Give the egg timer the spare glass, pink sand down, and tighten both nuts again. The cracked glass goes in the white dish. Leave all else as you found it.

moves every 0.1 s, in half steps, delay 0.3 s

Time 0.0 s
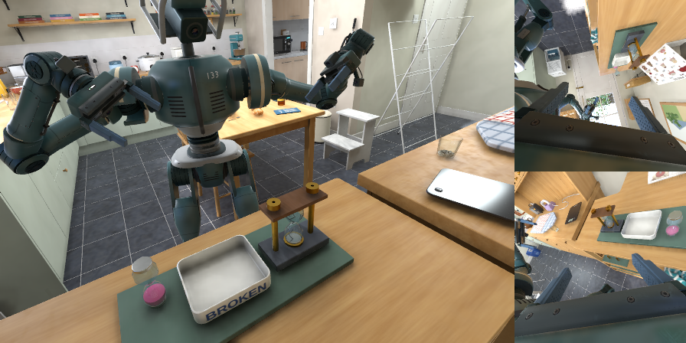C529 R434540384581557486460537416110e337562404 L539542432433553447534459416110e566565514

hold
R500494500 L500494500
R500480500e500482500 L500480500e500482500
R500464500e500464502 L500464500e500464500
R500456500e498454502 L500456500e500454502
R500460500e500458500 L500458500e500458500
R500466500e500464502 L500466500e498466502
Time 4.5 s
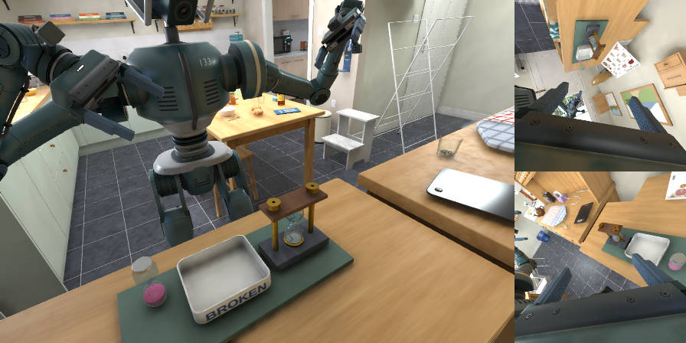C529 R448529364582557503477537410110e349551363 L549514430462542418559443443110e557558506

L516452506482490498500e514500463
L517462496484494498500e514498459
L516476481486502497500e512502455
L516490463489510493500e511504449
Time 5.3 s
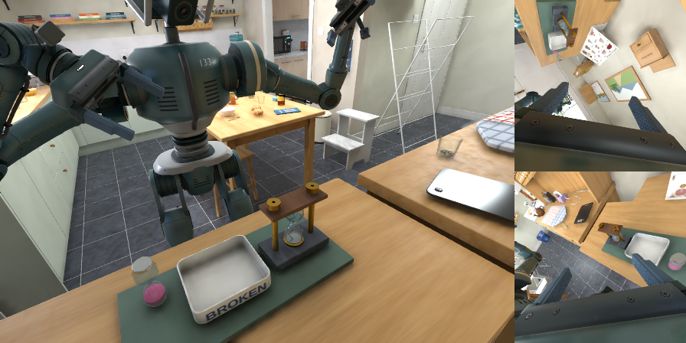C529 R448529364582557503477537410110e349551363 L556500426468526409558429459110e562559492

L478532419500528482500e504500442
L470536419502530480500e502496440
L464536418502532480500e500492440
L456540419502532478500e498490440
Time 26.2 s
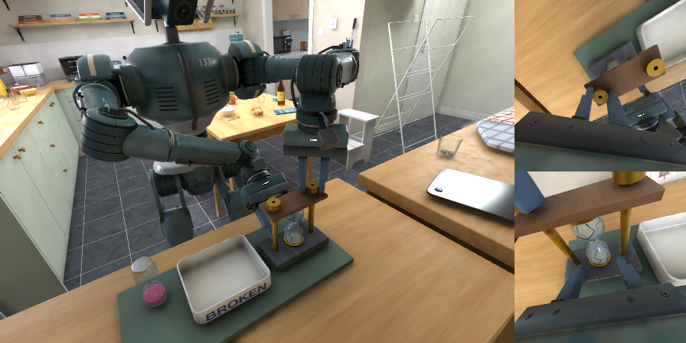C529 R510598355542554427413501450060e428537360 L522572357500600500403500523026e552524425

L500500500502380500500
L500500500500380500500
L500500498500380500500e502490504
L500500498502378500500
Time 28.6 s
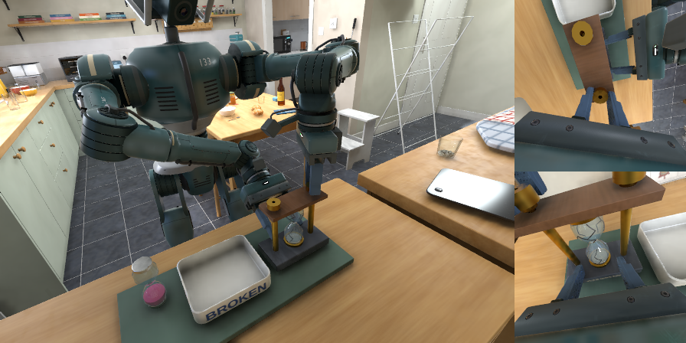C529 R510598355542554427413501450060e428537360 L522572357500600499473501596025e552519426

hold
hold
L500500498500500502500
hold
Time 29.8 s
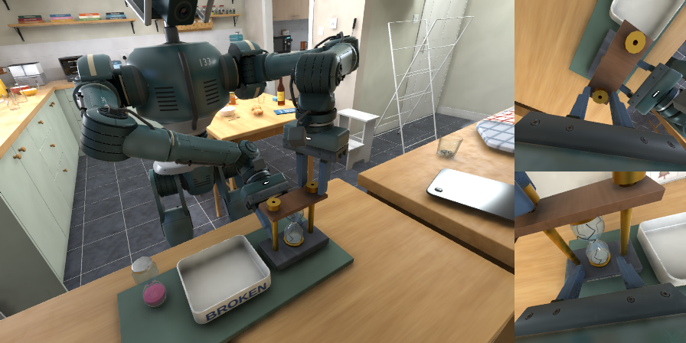C529 R510598355542554427413501450060e428537360 L522572357500600500428500569035e552518425

L500500498500620500500
L502500498500620500500
L502502498500620500500
L500502498500622500500
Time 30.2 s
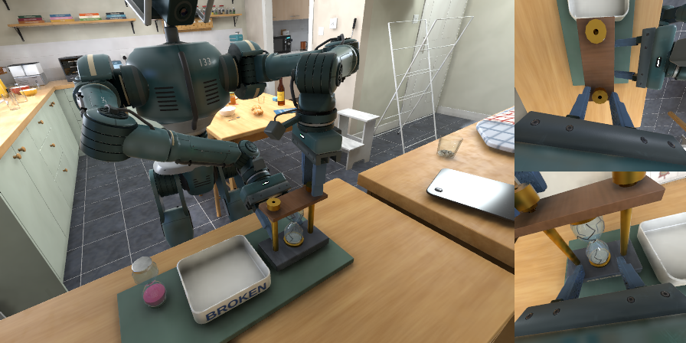C529 R510598355542554427413501450060e428537360 L522572357499600500487500599036e552519426

L500502498500622500500e502498504
L500500500500618502500
L502500500500620502500
L502502498498622500500
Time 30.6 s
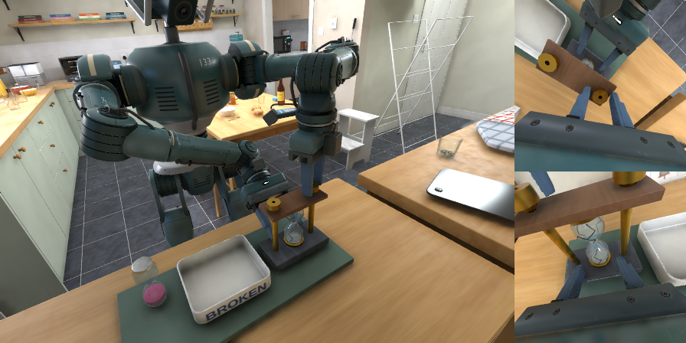C529 R510598355542554427413501450060e428537360 L522572357500600500577500564036e552520425

L502502498498620500500
L500502498500618500500
L500502498500620500500
L500502498500620500500
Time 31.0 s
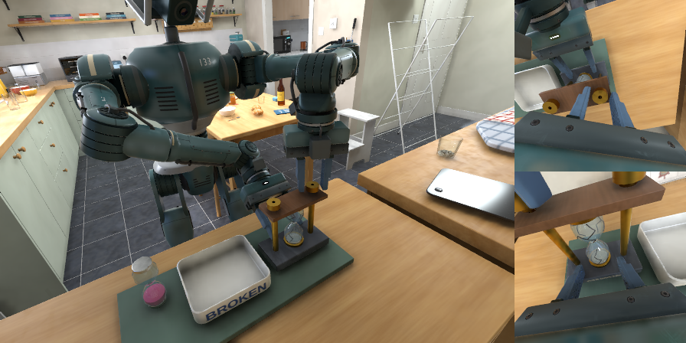C529 R510598355542554427413501450060e428537360 L522572357500600500600500493036e552521425

L502500500500620502500
L500500500500620502500
L500502498500620500500
L500502498500620500500
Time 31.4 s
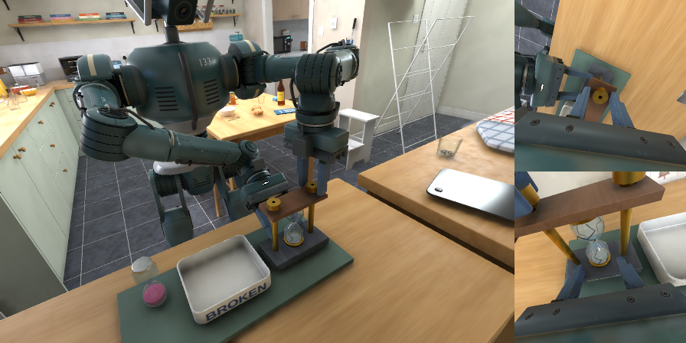C529 R510598355542554427413501450060e428537360 L522572357500600500548500412036e552523425

L502502498500620500500
L502502498500620500500e498496498
L500500500500620500500
L500500498500620502500
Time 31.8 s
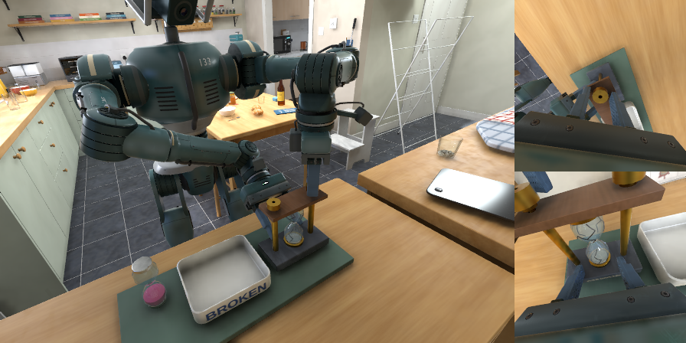C529 R510598355542554427413501450060e428537360 L522572357500600500462500407036e552524425

L500502498500620502500
L502502498500620500500
L500500500500610500486
L500500500500572500500
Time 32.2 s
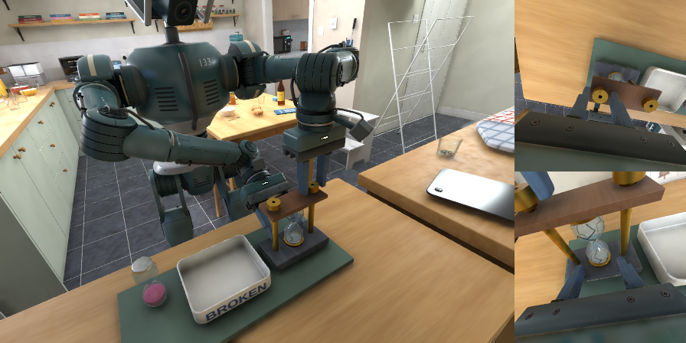C529 R510598355542554427413501450060e428537360 L522572357499600500408499460036e552523425

hold
L500502498500504500500
L500502498500492500500
L500502498500452500500
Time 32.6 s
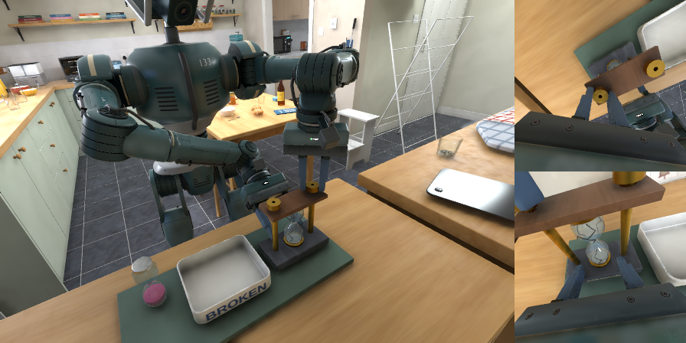C529 R510598355542554427413501450060e428537360 L522572357500600500403500523026e552524425

L500502498500406500500
L500502498500386500500
L500502498500380500500e500492500
L500502498500380500500
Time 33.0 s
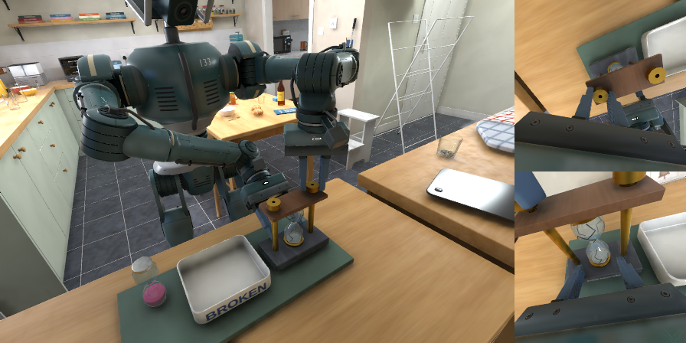C529 R510598355542554427413501450060e428537360 L522572357500600500401500489026e552524425

L502502498502380500500
L502502498502380500500
L502502498502378500500
L502502498500378498500
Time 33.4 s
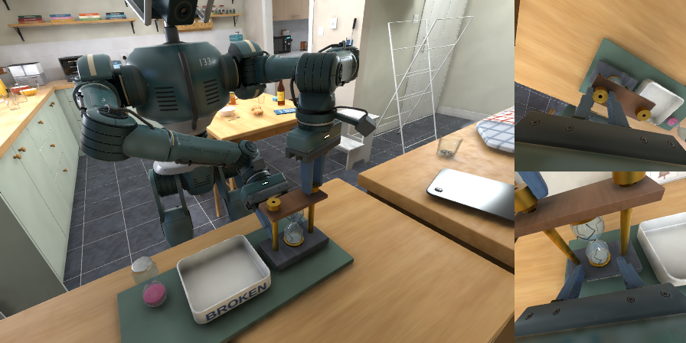C529 R510598355542554427413501450060e428537360 L522572357499600500445499416026e552523425

L502502498502378498500
L502502500502382500500
L502502500500380500500e500490500
L502502500502378500500
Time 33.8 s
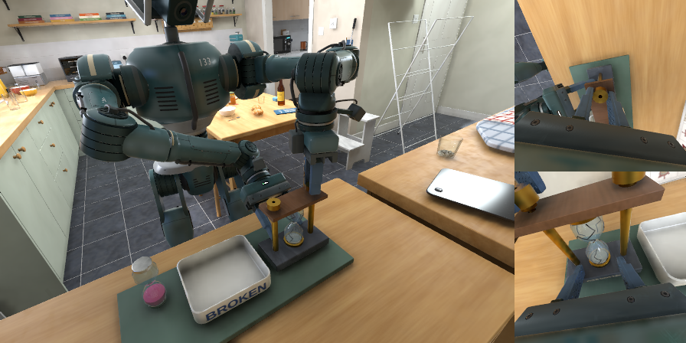C529 R510598355542554427413501450060e428537360 L522572357500600500531500405026e552523425

L502502500502380500500
L502502500502380500500
L502502500502380500500
L500502500502380500500
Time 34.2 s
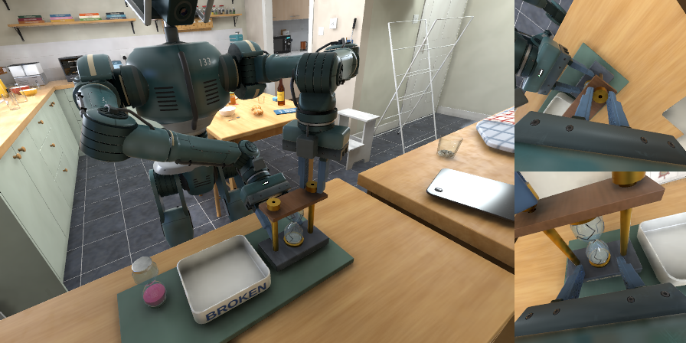C529 R510598355542554427413501450060e428537360 L522572356500600500593500463026e552521425

L500502500502380500500
L500502500502380500500
L500502500502378500500e498488500
L500502500502378500500
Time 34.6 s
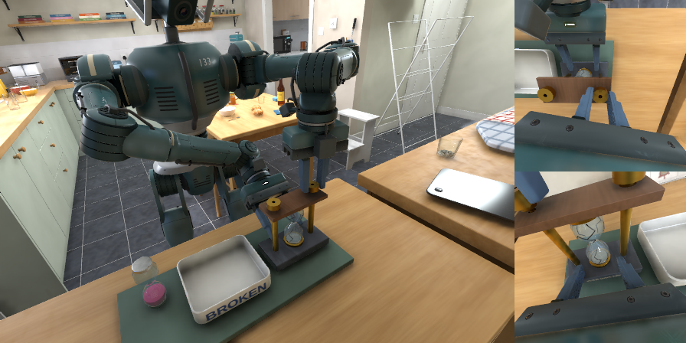C529 R510598355542554427413501450060e428537360 L522572356500600499587501549026e552521425

L500500500502382500500
L500500500502382500500
L500500500502380500500
L498500500502380500500
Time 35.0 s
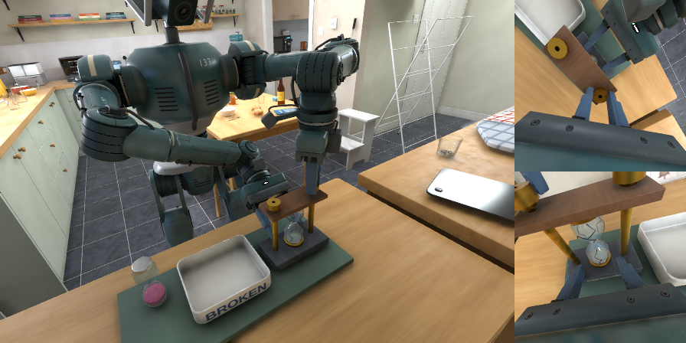C529 R510598355542554427413501450060e428538360 L522572357500600499528501596026e552519426

L498500498502388500500
L498500498502430500500
L500500498500472502500
hold
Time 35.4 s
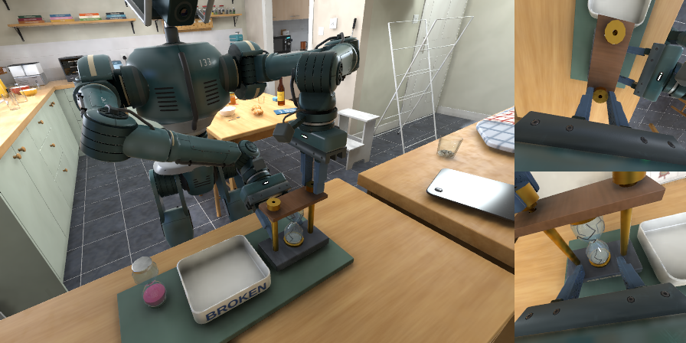C529 R510598355542554427413501450060e428537360 L522571357500600499444500583026e552518426

hold
L500502498502500500510
L500504498502508500500
L500504498500548500500
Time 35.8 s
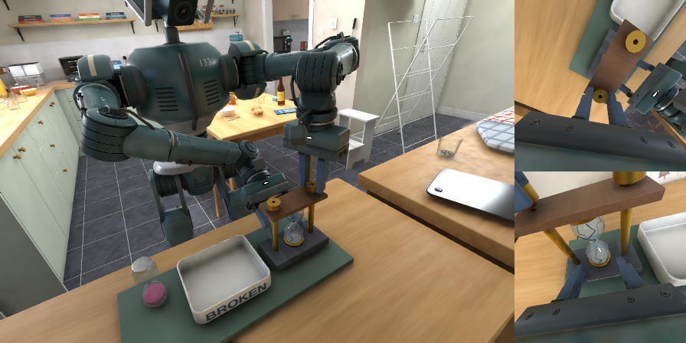C529 R510598355542554427413501450060e428537360 L522571357500600499427500569026e552518426

L500502498500590502500
L500502500500608502500
L500502500500612500500
L502502498498612500500
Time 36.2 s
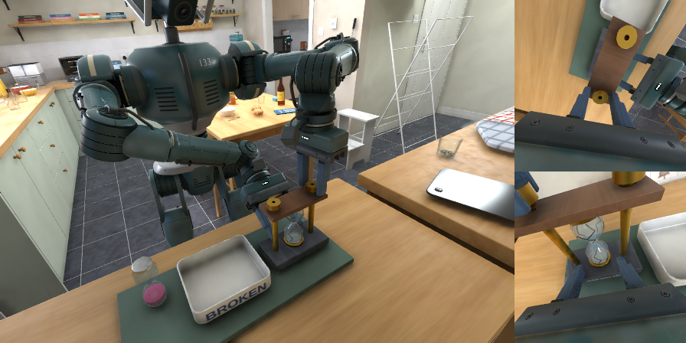C529 R510598355542554427413501450060e428537360 L522572357500600500455500589036e552519425

L502500498500614500500
L502502498500614500500e500500500
L500502498500614500500
L500500498500614502500
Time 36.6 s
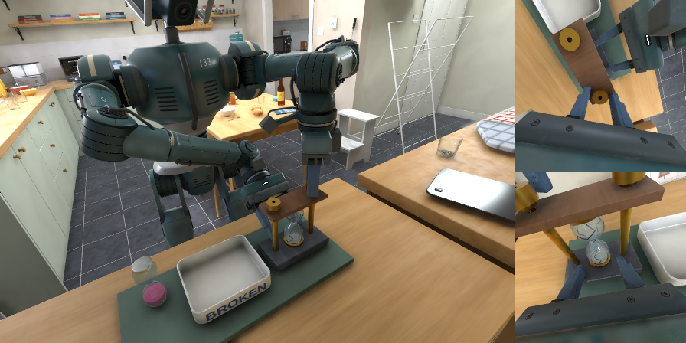C529 R510598355542554427413501450060e428537360 L522572357500600500534500594036e552520425

L500500500500614502500
L502502498498614500500
L502502498498614500500
L500502500500614500500
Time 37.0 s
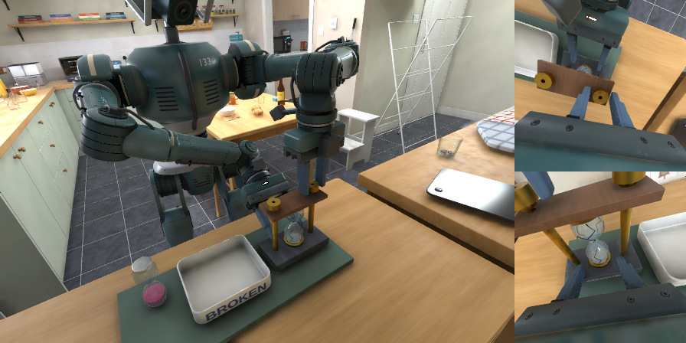C529 R510598355542554427413501450060e428537360 L522572357499600500593500537036e552521425

L500502500500616500500
L500502498500614500500
L502500498500612502500
L500500498500612502500e500498500
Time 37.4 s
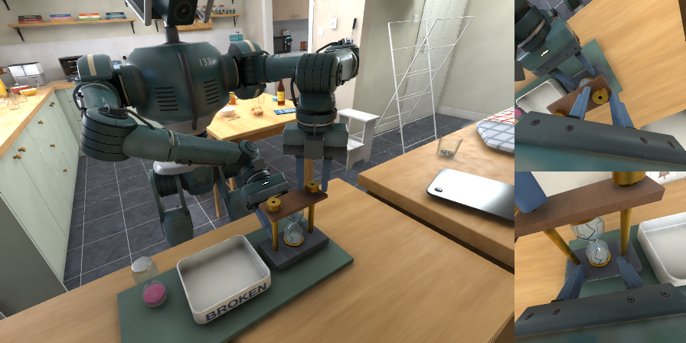C529 R510598355542554427413501450060e428537360 L522572357500600500594500465036e552522425

L500502498500612500500
L500502498500616500500
L502502500500608500486
L502500500500566500500
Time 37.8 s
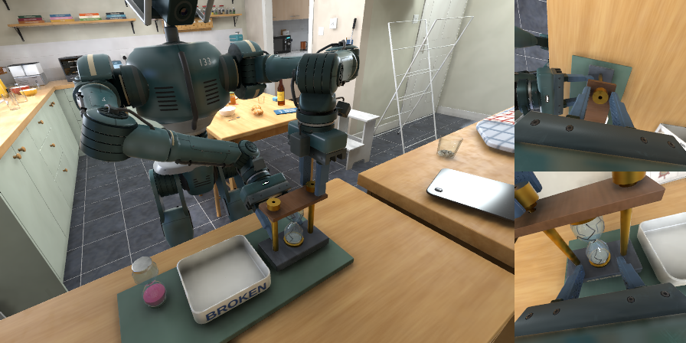C529 R510598355542554427413501450060e428537360 L522572357500600500527500404036e552522425

hold
L500502498500504500500
L500502500500492500500
L500502500500452500500
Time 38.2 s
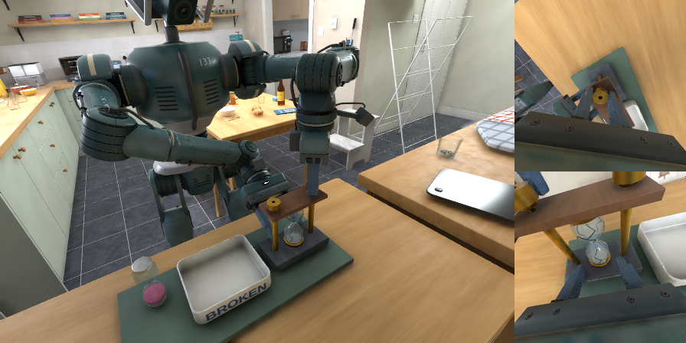C529 R510598355542554427413501450060e428537360 L522572357500600500477500403026e552523425

L500502500500410500500
L500502500500390500500
L500500500500384500500
L500500498500386500500e500488502
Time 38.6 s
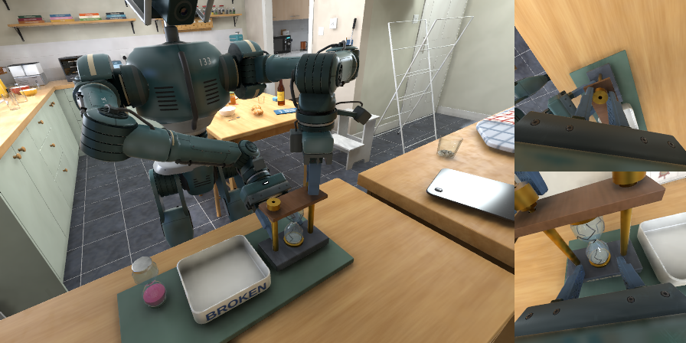C529 R510598355542554427413501450060e428537360 L522572357500600500509500400026e552523425

L500500498500386500500
L500500498502386500500
L500500498502386500500
L500500498500384500500
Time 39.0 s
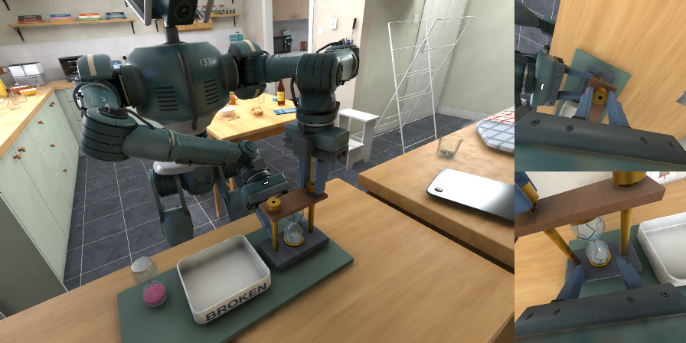C529 R510598355542554427413501450060e428537360 L522572357500600500574500433026e552522425

L500500498500384500500
L500500498500384500500
L500500498500386500500
L500500498502384500500
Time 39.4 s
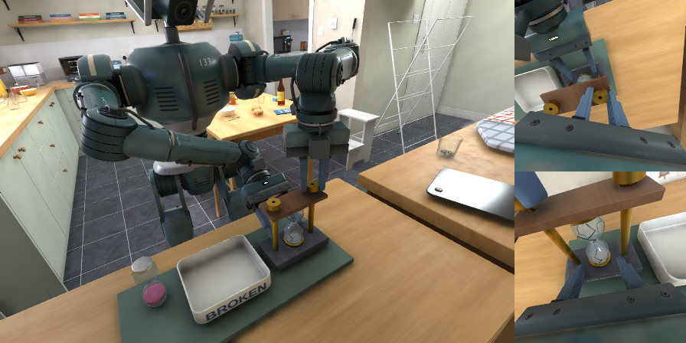C529 R510598355542554427413501450060e428537360 L522572357500600500599500511026e552521425

L500500498502384500500
L500500498502386500500
L502502498500386498500e500490502
L502502500500386498500
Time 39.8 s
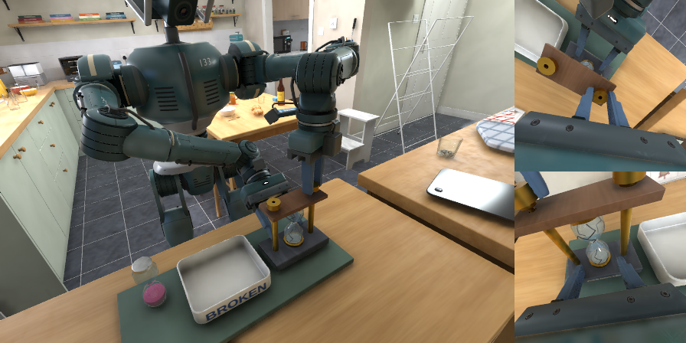C529 R510598355542554427413501450060e428537360 L522572357499600500548500588026e552520425

L500500500500394500500
L500500498502430502500
hold
L500502500500496500500
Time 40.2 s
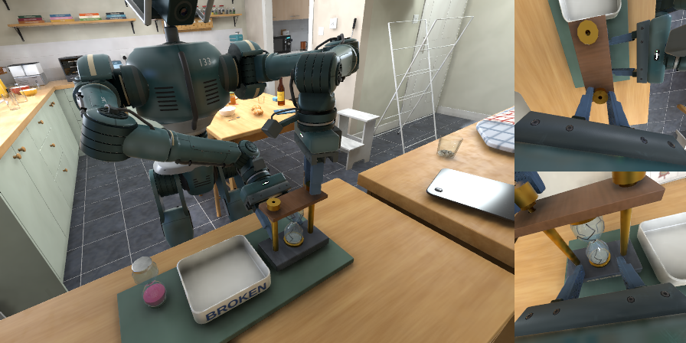C529 R510598355542554427413501450060e428537360 L522572357500600499469501595026e552519426

hold
hold
hold
hold
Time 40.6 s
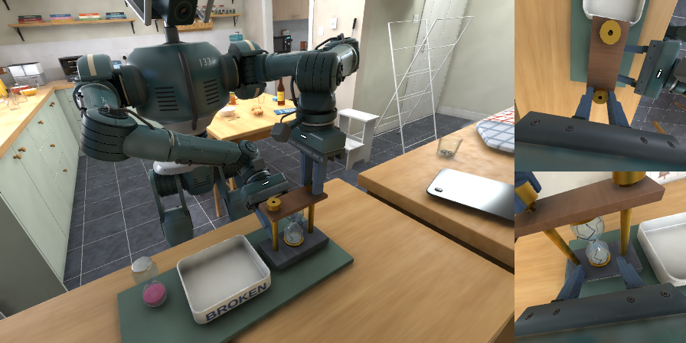C529 R510598355542554427413501450060e428537360 L522572357500600500458500591026e552519426

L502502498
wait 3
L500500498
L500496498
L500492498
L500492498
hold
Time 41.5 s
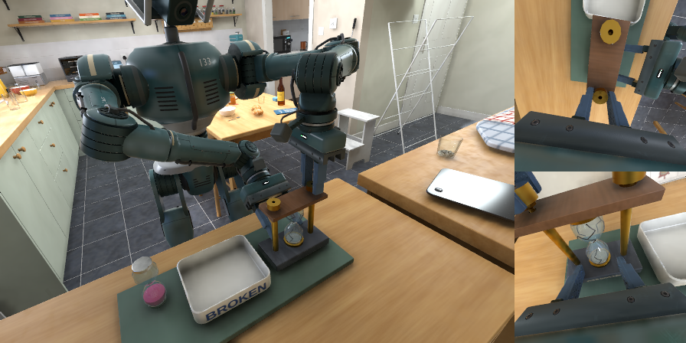C529 R510598355542554427413501450060e428537360 L522571357500600500458500591026e552519426

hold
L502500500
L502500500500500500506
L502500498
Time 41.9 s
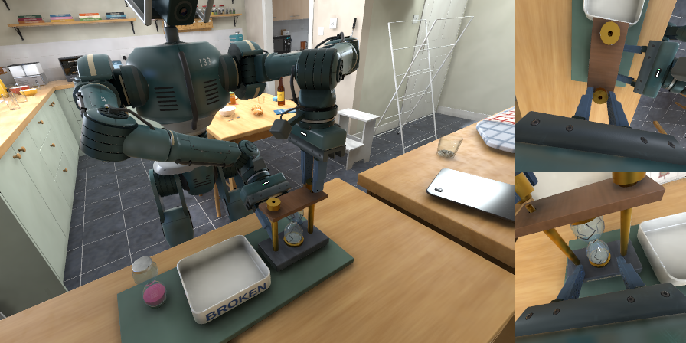C529 R510598355542554427413501450060e428537360 L522570356500600500458500591026e552518426

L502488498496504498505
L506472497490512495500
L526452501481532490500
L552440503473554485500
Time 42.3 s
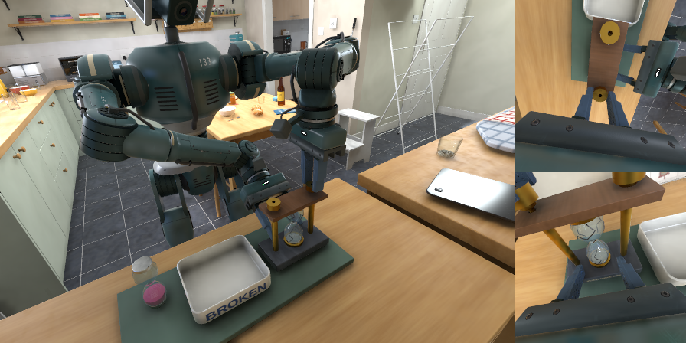C529 R510598355542554427413501450060e428537360 L522570357500600499459501591026e552518426

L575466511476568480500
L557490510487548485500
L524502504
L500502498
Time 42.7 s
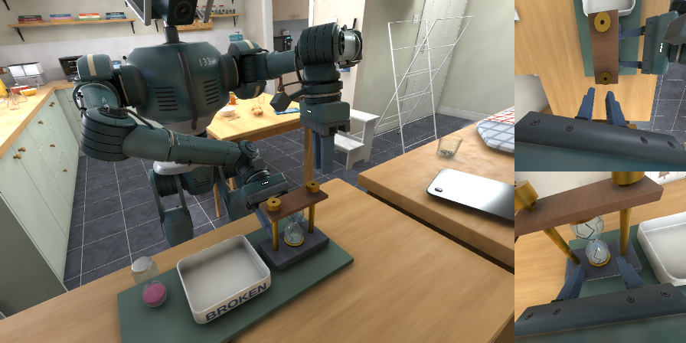C529 R510598355542554427413501450060e428537360 L532560358507598481494519598021e558515436

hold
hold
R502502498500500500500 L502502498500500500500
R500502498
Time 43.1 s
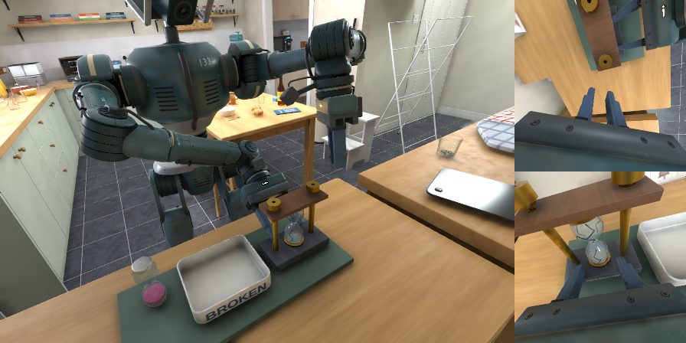C529 R510598355542554427413501450060e428537360 L534560359508598480502520598021e560515438

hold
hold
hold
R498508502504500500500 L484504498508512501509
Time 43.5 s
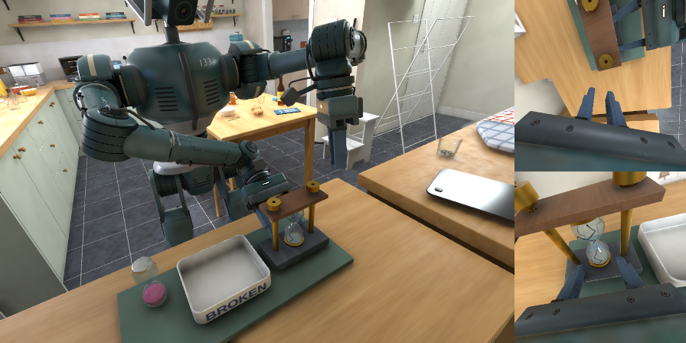C529 R510598355542554427413501450060e428537360 L534560358508598480502520598021e560515438

R498514502 L466510497518526502522
L450518493526538505500
R498516502504500502500 L447524491529542507510
L459530492521532506500
L474538495512518505495
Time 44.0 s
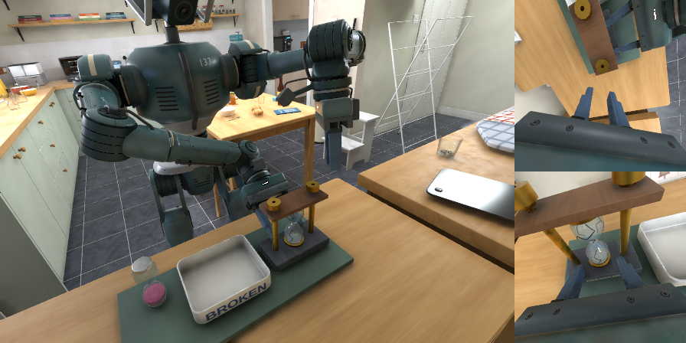C529 R510598355542554427413501450060e428538360 L530561358505599487515512598036e556515432

L490538497504508502500
L498534498
L500520498
hold
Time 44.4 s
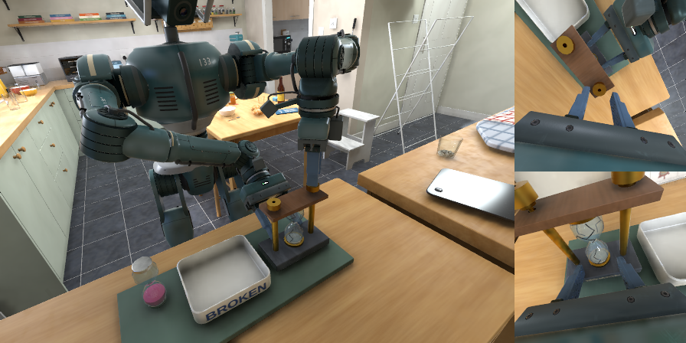C529 R510598355542554427413501450060e428538360 L522568357500600500534500594038e552519425

hold
L502500498500500500484
hold
hold
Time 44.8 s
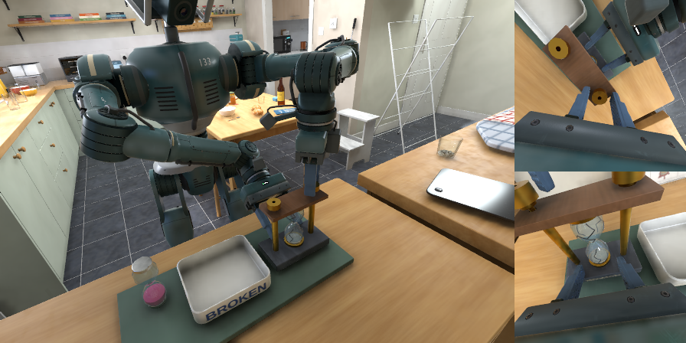C529 R510598355542554427413501450060e428538360 L522572357500600500535500594038e552520425

hold
hold
hold
L500502500500500500495
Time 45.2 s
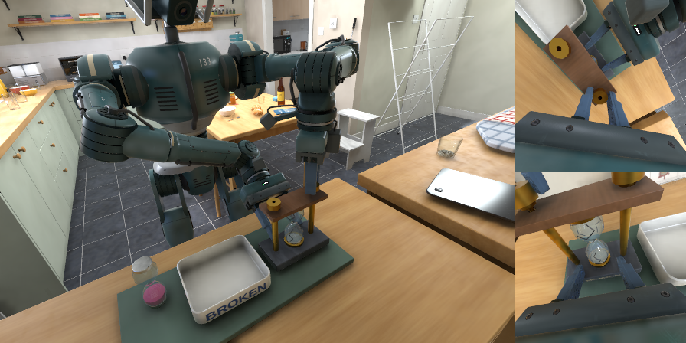C529 R510598355542554427413501450060e428538360 L522571357500600500535500594026e552520425

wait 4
L502500500
L502496500
L502492500
R500500500500500500500 L500502500
hold
R502502498
hold
hold
hold
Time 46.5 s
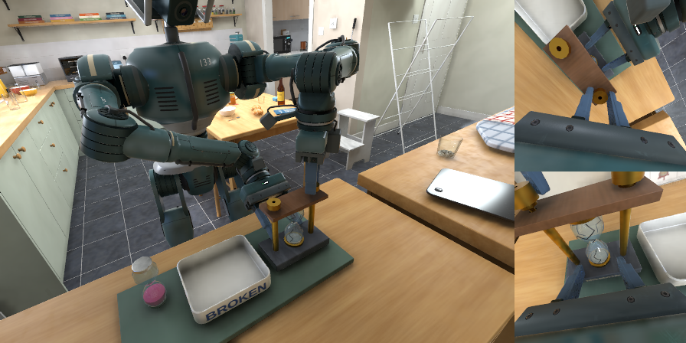C529 R510598355542554427413500450060e428538360 L522571357500600500535500594026e552520425

R498508502504500500500 L500500498502456500500
R498514502 L500500498502414500500
R498516502504500502500 L502500498500396500500
L502500498500394500500
L502500498502394500500
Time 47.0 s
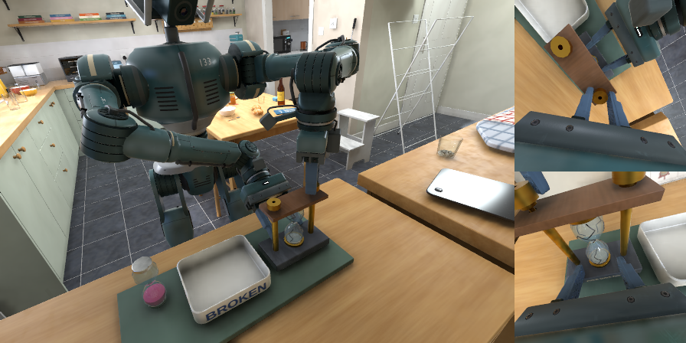C529 R510598355542554428413501450060e428538360 L522571357500600500514500599026e552520425

L502500498502402500500
L502502498502438500500
L500502498502474500500
hold
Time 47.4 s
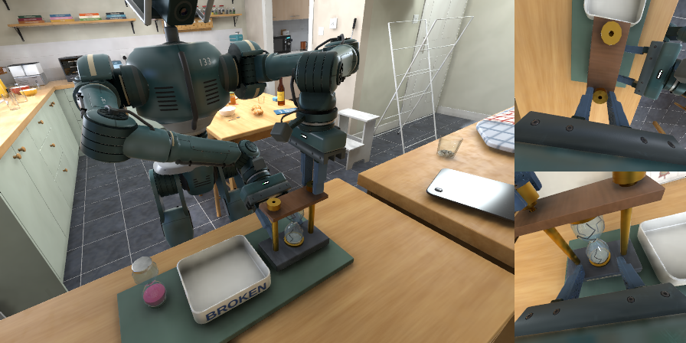C529 R510598355542554427413501450060e428538360 L522571356500600500449500586026e552519425

hold
L500500498
L500498498
L500494498
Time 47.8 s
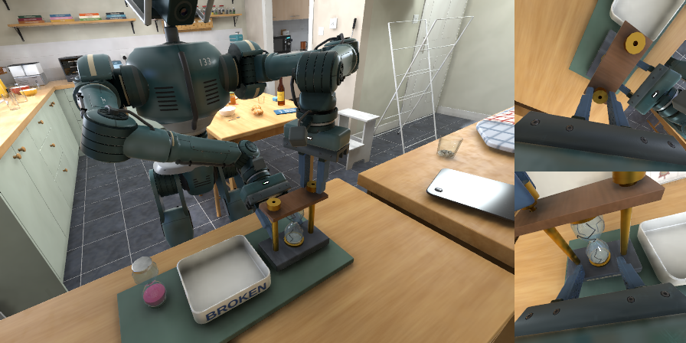C529 R510598355542554427413501450060e428538360 L522571356500600500427500569026e552519425

L500490498
R500502498500500500500 L500502498
hold
hold
R500502500
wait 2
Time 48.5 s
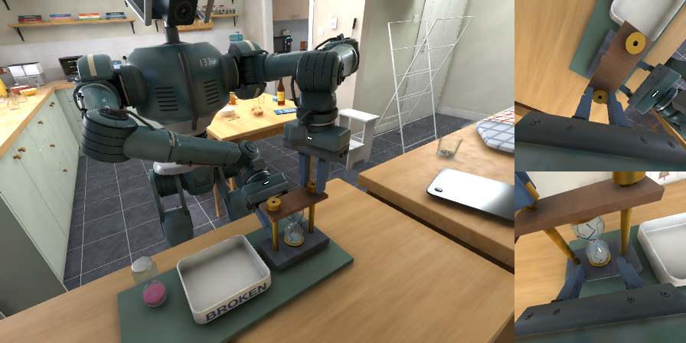C529 R510598355542554427413501450060e428538360 L522571356500600501427499569026e552519425

R498508500504500500500 L500502498500500500510
R498514500 L500502498498508500509
R498516502504500502500 L500502500500546500500
R498516502 L500504504500588500500
L500504502500610500500
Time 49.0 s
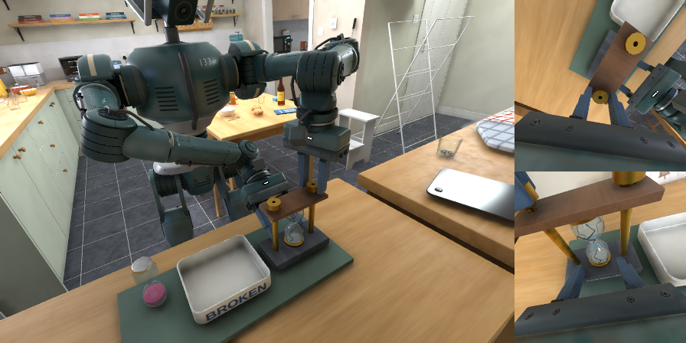C529 R510598355542554427413501450060e427538360 L522571356500600500429500570035e552519425

L500502500500614500500
L500502498500614502500
L502502498500614502500
L502502498500614500500
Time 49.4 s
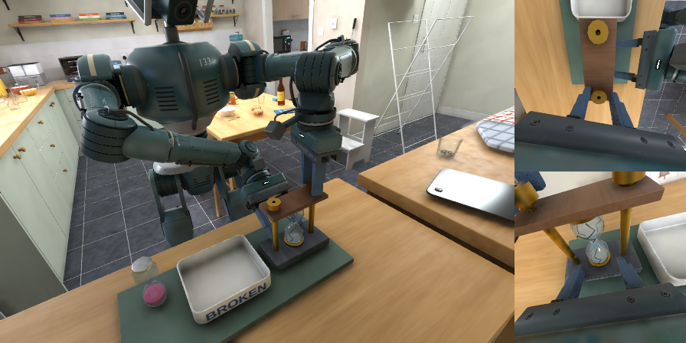C529 R510598355542554427413501450060e428538360 L522571357500600500493500600035e552520425

L502502498500614500500
L500502498500614500500
L502502498500614502500
L500500498500614502500
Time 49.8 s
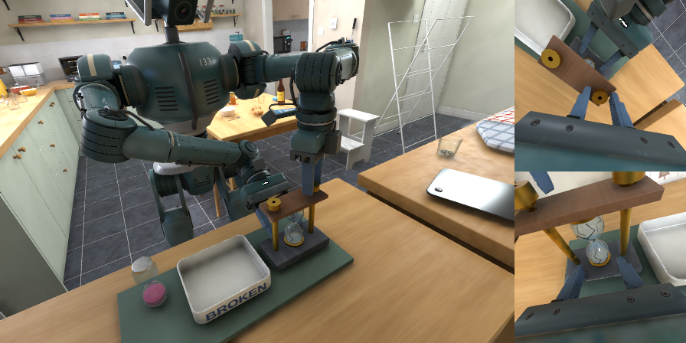C529 R510598355542554427413501450060e428538360 L522571357500600500570500572035e552522425

L502500498500614500500
L500502498500614500500
L500502498500614502500e500498500
L502502498500614502500
